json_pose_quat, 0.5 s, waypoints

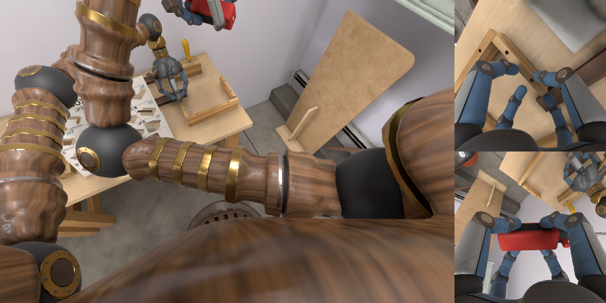R 592 -109 499, 37 -23 -90, 93 14 35, 54, tips 0 -37 177, 38 0 177, -1 37 177, -39 1 177. L 751 64 87, -34 -7 -94, -19 98 0, 25, tips 0 22 179, 42 0 179, 0 -23 179, -55 0 179. Base. Camera 97 -14 743, 40 -11 -91, -26 -97 0
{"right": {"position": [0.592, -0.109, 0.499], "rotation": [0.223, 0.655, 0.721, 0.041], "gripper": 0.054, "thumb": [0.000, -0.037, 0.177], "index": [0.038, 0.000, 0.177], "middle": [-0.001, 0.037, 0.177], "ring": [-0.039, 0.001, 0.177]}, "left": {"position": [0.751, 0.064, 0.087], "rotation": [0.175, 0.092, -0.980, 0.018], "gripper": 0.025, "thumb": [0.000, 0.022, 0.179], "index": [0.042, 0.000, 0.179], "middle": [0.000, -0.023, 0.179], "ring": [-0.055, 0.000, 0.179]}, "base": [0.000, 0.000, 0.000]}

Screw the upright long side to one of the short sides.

{"right": {"position": [0.591, -0.109, 0.500], "gripper": 0.039, "thumb": [-0.004, -0.008, 0.162], "index": [-0.006, 0.020, 0.147], "middle": [0.021, -0.008, 0.146], "ring": [0.005, -0.017, 0.149]}, "left": {"position": [0.750, 0.065, 0.089], "rotation": [0.175, 0.093, -0.980, 0.018], "thumb": [0.000, 0.023, 0.179], "middle": [0.000, -0.022, 0.179]}}
